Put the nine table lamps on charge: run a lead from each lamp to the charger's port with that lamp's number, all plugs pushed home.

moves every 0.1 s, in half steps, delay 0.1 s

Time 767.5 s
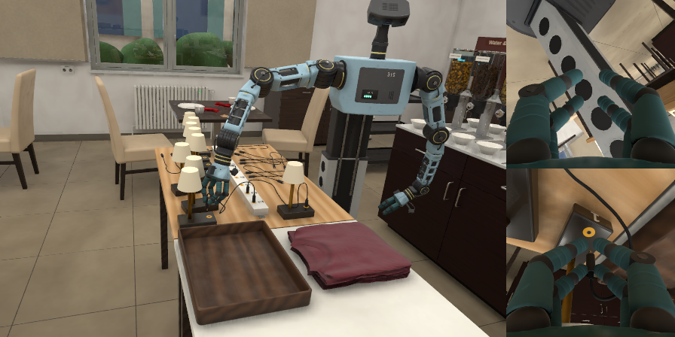C521 R474642539479594473575497434004t518490631i519510631m481511631r481489631e512547612 L686708675423563499457447427017t519517631i519483631m481484631r481517631e723598663

Rr500525486
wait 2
R509514509506502497500m500474485
R516528518511500493500m500473485r500526486
R516534518
R511528511
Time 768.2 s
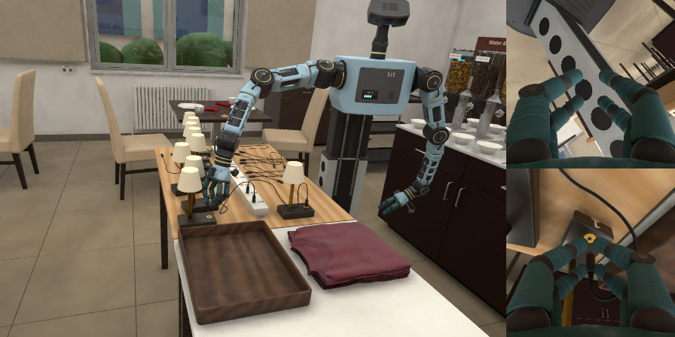C521 R476646541482595476575498434004t518490631i519510631m481511631r481489631e512548610 L686708675423563499457447427017t519517631i519483631m481484631r481517631e723598663

R505520507r500526485
R502514502
R502512502r500527485
R502510502m500472484
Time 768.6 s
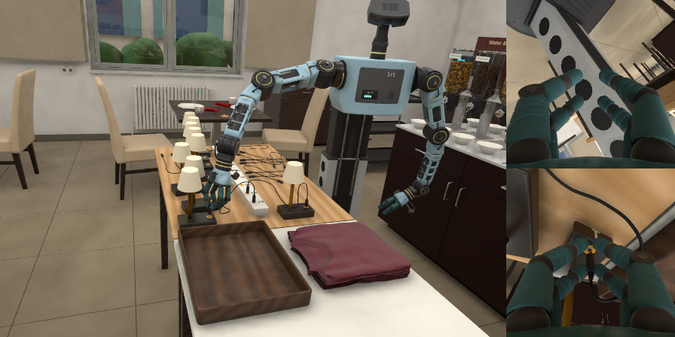C521 R476649542482596477575498434004t518490631i519510631m481511631r481489631e513550609 L686708675423563499457447427017t519517631i519483631m481484631r481517631e723598663

R502510502
R502510502
R504512502r500527484
R505516505
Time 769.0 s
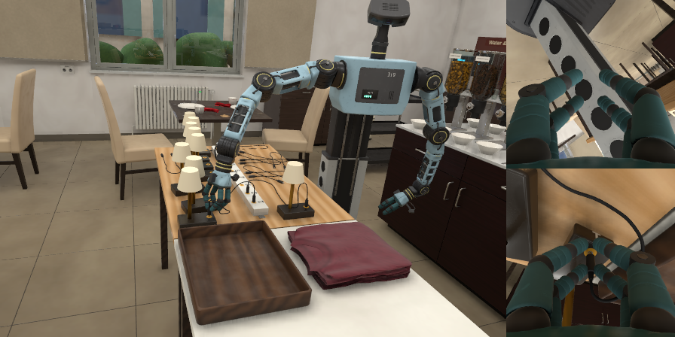C521 R476650542482596477575498434004t518490631i519510631m481511631r481489631e514551608 L686708675423563499457447427017t519517631i519483631m481484631r481517631e723598663

R504518502m500471484
R502518502r500528484
R498516498m500471483
R497514496
